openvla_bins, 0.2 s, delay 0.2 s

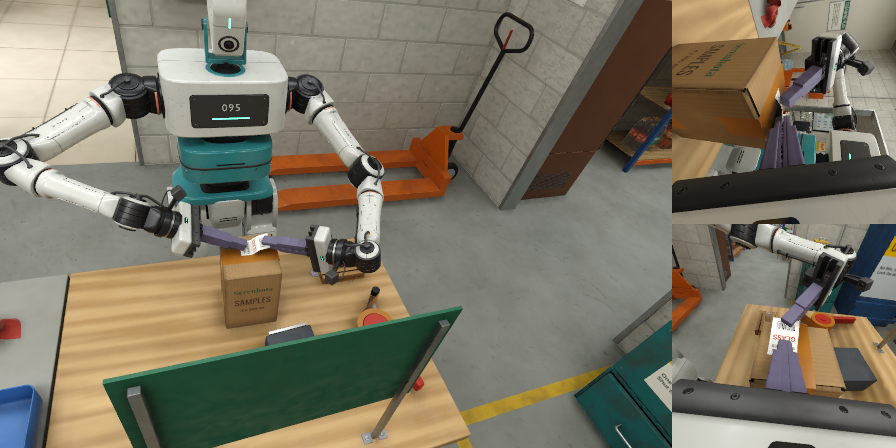R -238 51 1023, 76 28 58, 25 69 -67, 0. L -172 46 1036, -96 -12 25, -10 -67 -73, 0. Base. Camera 1793, 17 -72 -67

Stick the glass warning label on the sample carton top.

128 128 128 128 128 128 0 128 128 127 128 128 128 27 128 128 128
